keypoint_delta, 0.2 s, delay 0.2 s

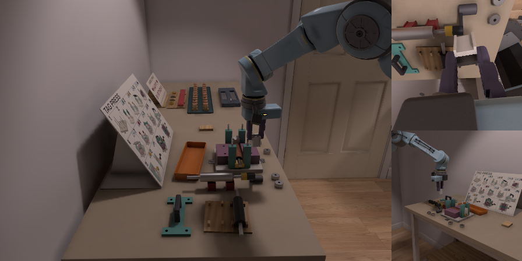R 152 364 771, -1 100 -1, 99 1 14, 24. Base. Camera 529, -1 41 91, 100 3 0

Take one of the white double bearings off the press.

R513544465528501520472500481 B500500500
